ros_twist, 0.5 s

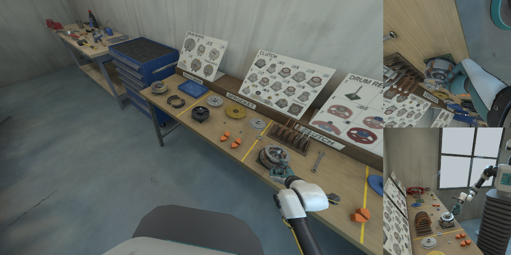R 429 -358 89, 100 -7 -7, -6 9 -99, 0, tips 15 42 124, 16 53 125, 7 45 63, -10 42 56, -22 42 51. Base. Camera 69 7 678, 65 10 -75, 15 -99 0

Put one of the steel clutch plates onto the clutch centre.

twist: {linear: {x: 0.002, y: -0.002, z: -0.020}, angular: {x: 0.00, y: -0.07, z: -0.09}}
gripper: {position: 0.000}
thumb: {thumb_x: 0.000, thumb_y: 0.000, thumb_z: 0.000}
index: {index_x: 0.000, index_y: 0.000, index_z: 0.000}
middle: {middle_x: 0.000, middle_y: 0.000, middle_z: 0.000}
ring: {ring_x: 0.000, ring_y: 0.000, ring_z: 0.000}
little: {little_x: 0.000, little_y: 0.000, little_z: 0.000}
cmd_vel: {linear: {x: 0.000, y: 0.000}, angular: {z: 0.000}}
